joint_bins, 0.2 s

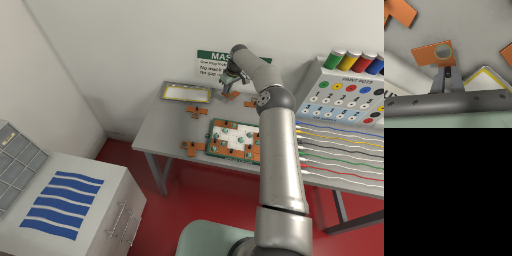R joints 0 72 34 38 -29 69 -29, 772 153 62, 9 10 -99, -75 66 0, 12. Torso joints 499. Camera 6 166 704, 60 13 -79, 22 -98 0

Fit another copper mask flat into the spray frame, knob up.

136 103 126 174 128 108 169 0 127
